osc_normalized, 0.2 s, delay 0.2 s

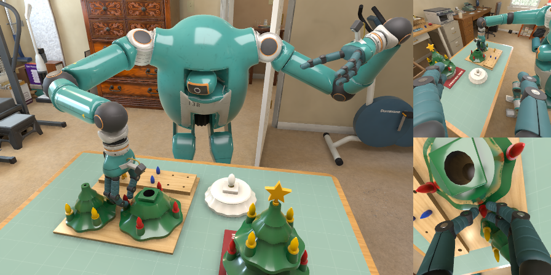R 551 -248 63, 1 1 -100, 84 -55 0, 12, tips 0 -15 147, 12 15 147, -12 14 148. L 428 290 365, 19 -89 -40, -98 -19 -4, 126, tips 0 75 145, 12 -74 147, -12 -74 147. Base. Camera 1129 -82 553, -87 8 -48, 8 100 1

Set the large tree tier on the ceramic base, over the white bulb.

[0.000, -0.001, 0.012, 0.000, 0.000, 0.000, 0.70, 0.000, 0.000, 0.000, 0.000, 0.000, 0.000, 0.000, -0.013, 0.001, 0.000, 0.000, 0.000, 0.000, 0.000, 0.000, -1.00, 0.000, 0.000, 0.000, 0.000, 0.000, 0.000, 0.000, 0.000, 0.000, 0.000, 0.000, 0.000]
